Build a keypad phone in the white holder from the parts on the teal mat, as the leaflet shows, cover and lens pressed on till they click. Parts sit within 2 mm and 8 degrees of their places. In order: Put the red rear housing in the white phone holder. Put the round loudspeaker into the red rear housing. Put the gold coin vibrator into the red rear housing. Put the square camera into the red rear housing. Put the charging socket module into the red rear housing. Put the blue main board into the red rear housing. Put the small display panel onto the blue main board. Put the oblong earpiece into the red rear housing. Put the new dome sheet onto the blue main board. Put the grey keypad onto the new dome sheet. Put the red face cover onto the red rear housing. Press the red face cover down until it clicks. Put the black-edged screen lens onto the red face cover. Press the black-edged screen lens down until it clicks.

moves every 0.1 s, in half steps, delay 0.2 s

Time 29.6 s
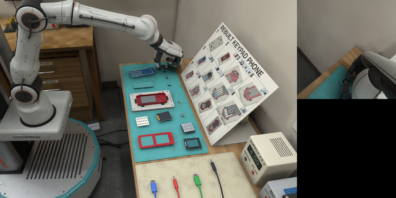C543 R530675491499600500591501541003t524548654i526582657m509562603r486558591l469556582e401591457

hold
Rl500500499
R497488495
R496472487
R491462464500504500500
R482464429500510500500
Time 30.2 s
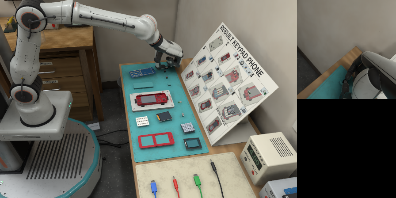C543 R530675491499600500591501541003t524548655i526582657m509562600r486557589l470556580e401591457

R476476399502514500500
R475488385500516500500
R475500381500516500500
R473502381500514502500
R473500379498514502500
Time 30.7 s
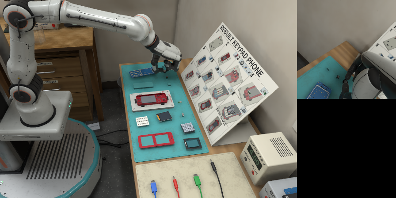C543 R526667471500600501595500532003t525548655i526582657m509562600r486557589l469556580e393588453

R473500379498516502500
R477504396498514502500
R483510425498510502500
R489510454
R494504483498502500500
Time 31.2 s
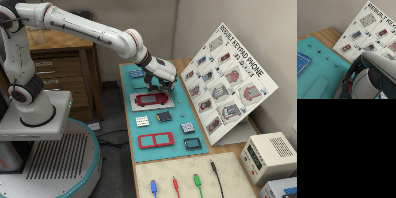C543 R520668442500600502598500520003t525548655i526582657m509562600r486557589l469556580e387587449

hold
R500498502
hold
R500498500498500500500
hold
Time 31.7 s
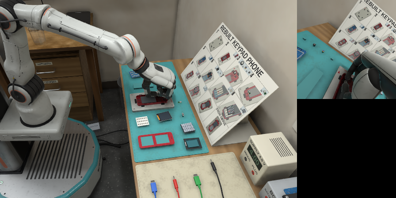C543 R518669434500600501599500516003t525548655i526582657m509562600r486557589l469556580e387587448

R498504500
R500508498498500502500
hold
hold
hold
